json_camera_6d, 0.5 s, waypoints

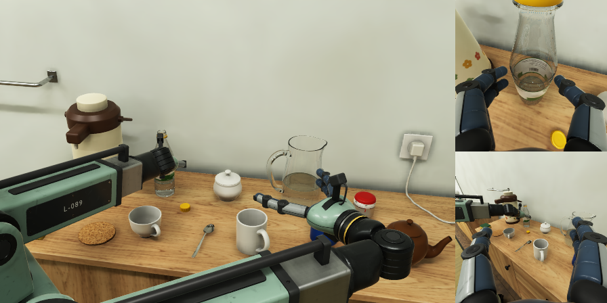R 128 72 886, -50 -35 80, 87 -23 44, 126, tips 0 -75 146, 12 74 147, -12 74 147. L -196 42 1367, -12 7 99, 99 -2 13, 76, tips 0 47 146, 12 -46 147, -12 -46 147. Camera 779, 2 -89 -46
{"right": {"position": [0.128, 0.072, 0.886], "rotation": [-0.030, -0.909, -0.415, 0.868, -0.230, 0.441], "gripper": 0.126, "thumb": [0.000, -0.075, 0.146], "index": [0.012, 0.074, 0.147], "middle": [-0.012, 0.074, 0.147]}, "left": {"position": [-0.196, 0.042, 1.367], "rotation": [-0.027, -0.997, 0.068, 0.992, -0.019, 0.126], "gripper": 0.076, "thumb": [0.000, 0.047, 0.146], "index": [0.012, -0.046, 0.147], "middle": [-0.012, -0.046, 0.147]}}

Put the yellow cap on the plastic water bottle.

{"right": {"position": [0.128, 0.072, 0.886], "rotation": [-0.031, -0.910, -0.415, 0.868, -0.230, 0.440], "gripper": 0.126, "thumb": [0.000, -0.075, 0.146], "index": [0.012, 0.074, 0.147], "middle": [-0.012, 0.074, 0.147]}, "left": {"position": [-0.181, 0.054, 1.316], "rotation": [0.029, -0.993, 0.113, 0.990, 0.044, 0.131], "gripper": 0.077, "thumb": [0.000, 0.048, 0.146], "index": [0.012, -0.046, 0.146], "middle": [-0.012, -0.046, 0.147]}}
